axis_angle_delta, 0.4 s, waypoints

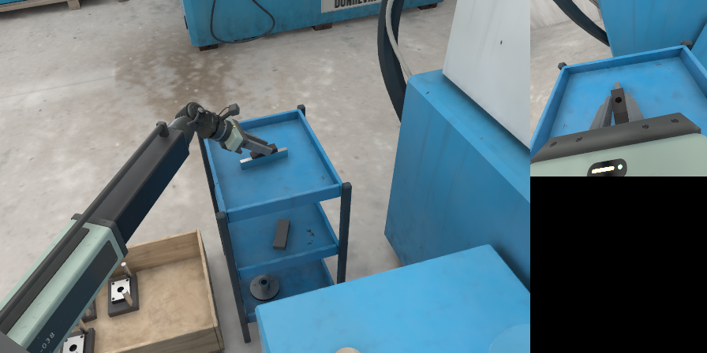R 96 -943 687, -48 -59 -65, -78 63 0, 27. Camera -498 -77 1516, 43 -61 -67, -86 -51 -8

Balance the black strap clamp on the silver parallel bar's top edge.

position: 0.0 0.0 -0.6; gripper: 0.0
